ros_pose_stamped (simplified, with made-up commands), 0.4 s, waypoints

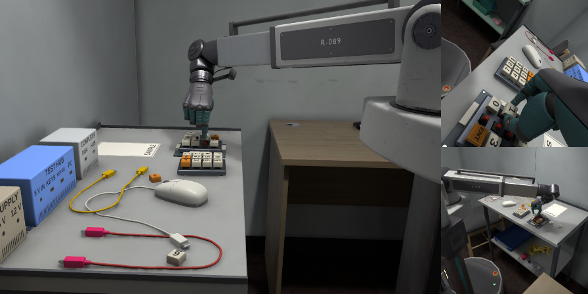R 349 -476 59, 0 0 -100, 34 94 0, 0, tips 15 34 121, 15 66 122, 7 33 70, -8 28 65, -17 31 57. Base. Camera 622 562 350, -28 -91 -29, -96 29 2
pose: {position: {x: 0.3491, y: -0.4761, z: 0.0588}, orientation: {x: -0.174, y: -0.985, z: 0.001, w: 0.001}}
gripper: {position: 0.0000}
thumb: {thumb_x: 0.0150, thumb_y: 0.0343, thumb_z: 0.1211}
index: {index_x: 0.0155, index_y: 0.0656, index_z: 0.1224}
middle: {middle_x: 0.0068, middle_y: 0.0328, middle_z: 0.0700}
ring: {ring_x: -0.0077, ring_y: 0.0280, ring_z: 0.0647}
little: {little_x: -0.0167, little_y: 0.0308, little_z: 0.0567}
base: {forward: 0.0000, left: 0.0000, turn_left: 0.000}

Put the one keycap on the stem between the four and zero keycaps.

pose: {position: {x: 0.3487, y: -0.4753, z: 0.0571}, orientation: {x: -0.172, y: -0.985, z: 0.001, w: 0.003}}
thumb: {thumb_x: 0.0162, thumb_y: 0.0468, thumb_z: 0.1166}
index: {index_x: 0.0170, index_y: 0.0529, index_z: 0.1196}
middle: {middle_x: 0.0068, middle_y: 0.0329, middle_z: 0.0697}
ring: {ring_x: -0.0079, ring_y: 0.0280, ring_z: 0.0631}
little: {little_x: -0.0162, little_y: 0.0308, little_z: 0.0575}
base: {forward: 0.0000, left: -0.0002, turn_left: 0.000}
